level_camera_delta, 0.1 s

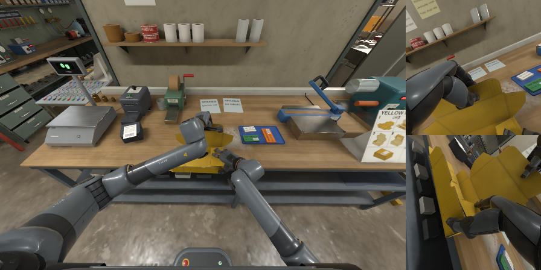R 112 621 399, 4 93 38, -65 -26 71, 76, tips 68 28 114, 30 117 119, 6 124 121, -14 63 121. L 35 443 488, 31 89 33, 4 34 -94, 0, tips 16 -37 123, 24 -50 124, 6 -50 123, -13 -51 121. Base. Head 0 46. Camera 1535, 0 72 70, 100 0 0

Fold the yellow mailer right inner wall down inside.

R503498501498498484498t499501501i500500499m500500500r500500500 L500508499499499500500t508464481i499516492m500514491r501510495 B500500500
